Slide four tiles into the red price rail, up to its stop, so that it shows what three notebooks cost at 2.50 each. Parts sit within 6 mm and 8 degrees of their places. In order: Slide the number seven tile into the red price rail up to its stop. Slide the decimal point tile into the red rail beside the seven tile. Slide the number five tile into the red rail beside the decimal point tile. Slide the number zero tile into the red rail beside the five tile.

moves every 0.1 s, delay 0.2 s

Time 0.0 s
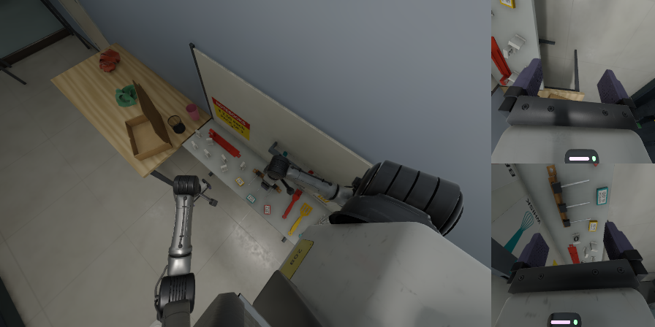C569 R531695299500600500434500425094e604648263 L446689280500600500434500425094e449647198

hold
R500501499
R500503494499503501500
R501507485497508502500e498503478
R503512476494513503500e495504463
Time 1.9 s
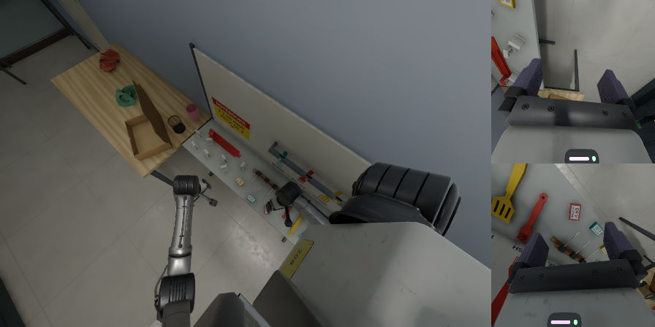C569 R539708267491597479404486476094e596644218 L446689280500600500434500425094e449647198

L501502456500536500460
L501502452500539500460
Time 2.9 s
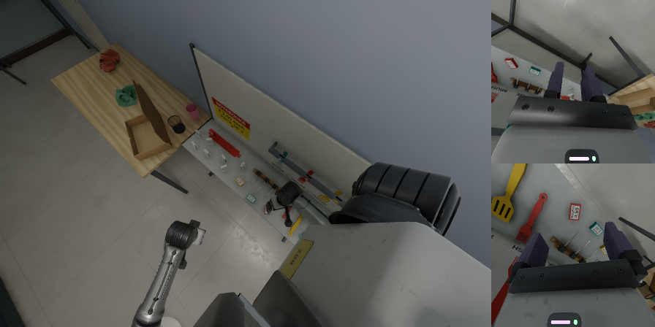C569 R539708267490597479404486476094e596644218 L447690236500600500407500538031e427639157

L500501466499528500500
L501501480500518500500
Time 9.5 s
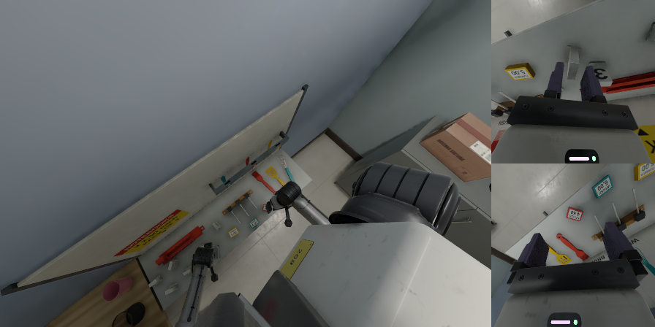C568 R541709275491597479404486476094e598645225 L458744222500600500402500481031e454652154

L500515500
L500508500
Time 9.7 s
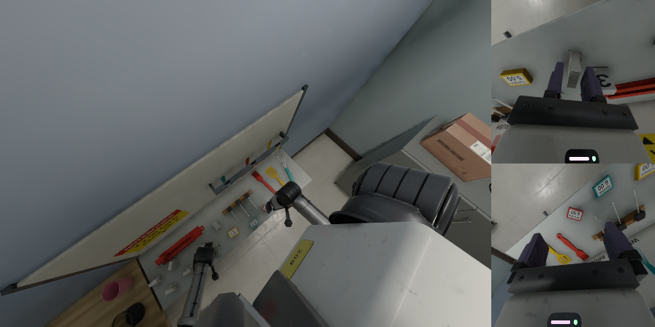C568 R541709275491597480404486476094e598645225 L458749222500600500402500481031e455653156

hold
hold
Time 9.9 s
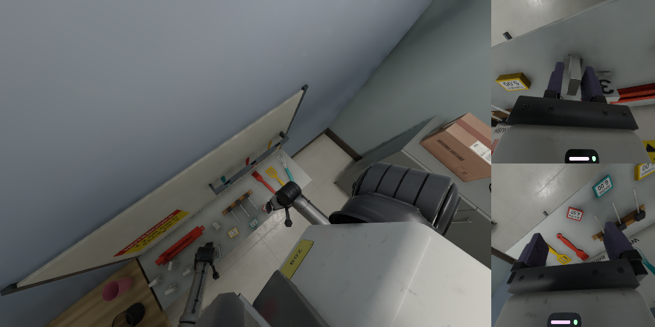C568 R541709275491597480404486476094e598645225 L458751222500600500402500482031e456654158

hold
hold
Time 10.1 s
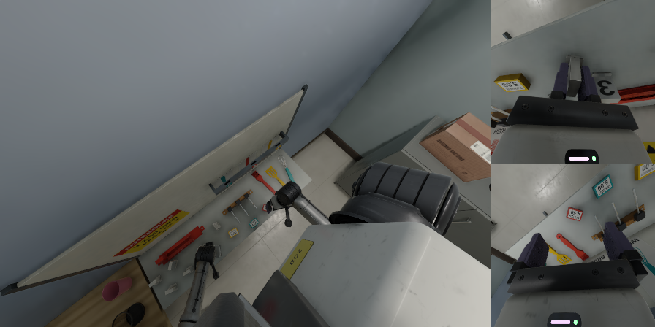C568 R541709275491597480404486476094e598645225 L458752223500600500402500482015e457654159

hold
hold
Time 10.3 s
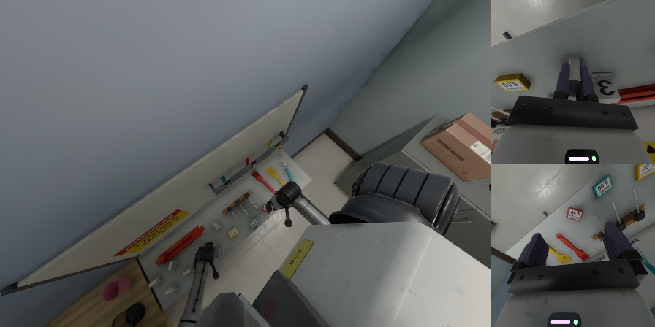C568 R541709275491597479404486476094e598645225 L458752223500600500402500482014e457654159

L500486500500498500500
L500472500500494500500
L499464500500482500500
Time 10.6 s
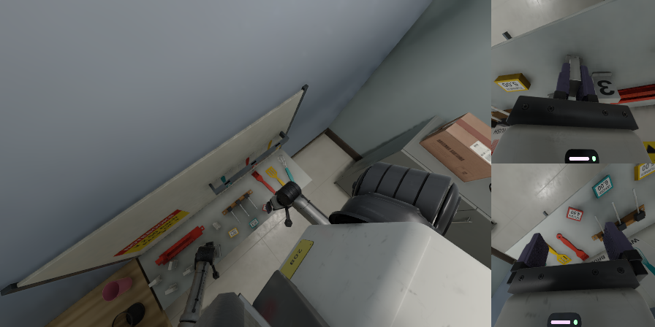C568 R541709275491597480404486476094e598645225 L458751223500600500402500481014e457654159

L498464501500469500500e504497481
L493471506500462500500
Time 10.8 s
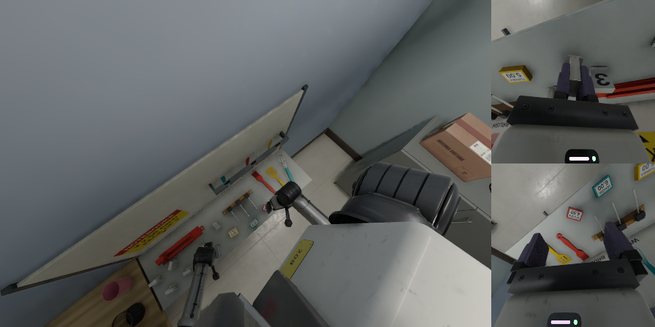C568 R541709275491597479404486476094e598645225 L458744222500600500403500476014e456653156

L484480511500460500500
L476489518500460500500
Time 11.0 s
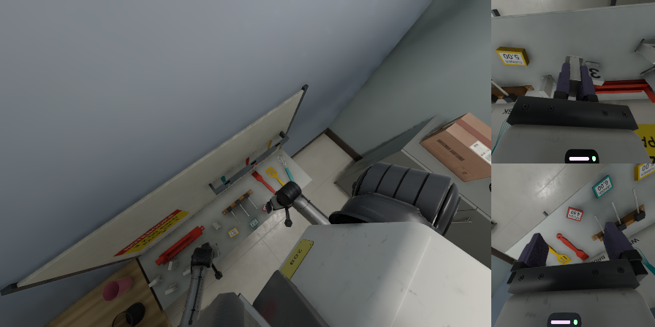C568 R541709275491597479404486476094e598645225 L458737223500600500412500453014e456652152

L472496522500460501500
L469500524500461501500
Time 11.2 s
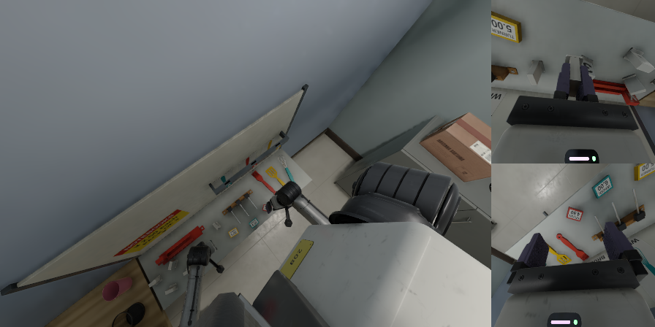C568 R541709275491597479404486476094e598645225 L454734226501600500429500430014e459653151

L469500525500461500500
L468500524500461500500
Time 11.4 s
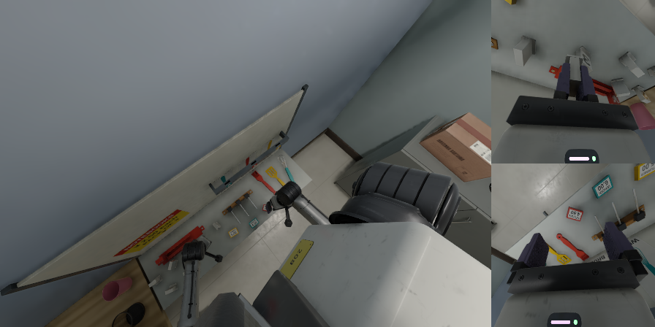C568 R541709275491597480404486476094e598645225 L448733230500600500451500413014e461655155

L469500523500461500500
L473505520500461501500e503503533
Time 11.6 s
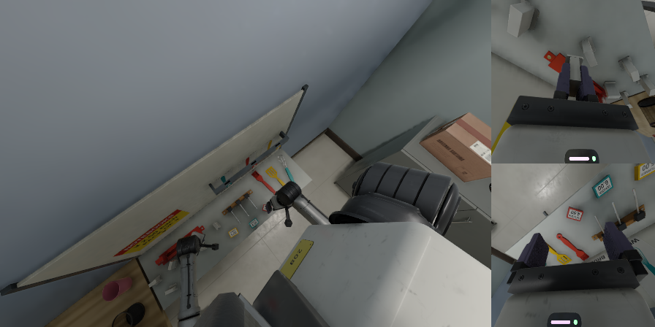C568 R541709275491597480404486476094e598645225 L441733235501600500477500403014e463656161

L478511517500460501500e503501533
L486522511500461501500
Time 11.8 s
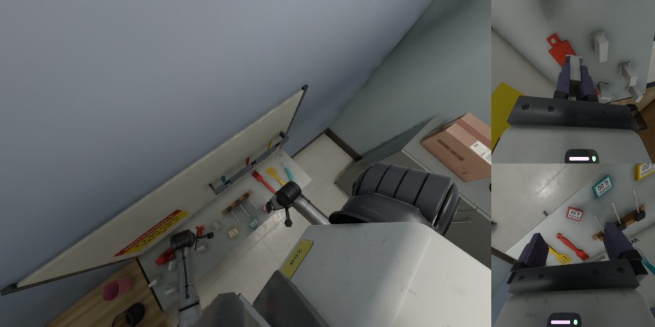C568 R541709275491597480404486476094e598645225 L435734240501600500505500400014e464657168

L494530505500464500500
L499533501500474500500
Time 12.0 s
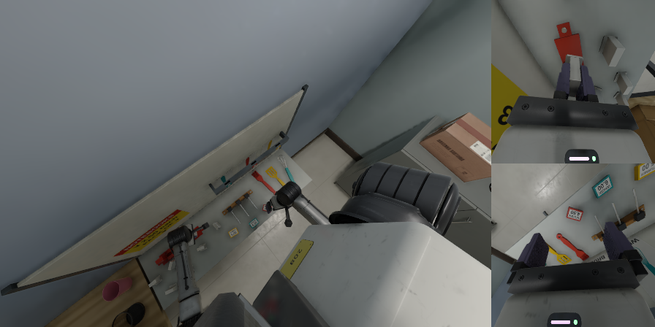C568 R541709275491597480404486476094e598645225 L431737243500600500533500406014e465658175

L500529500500484501500
L500518500
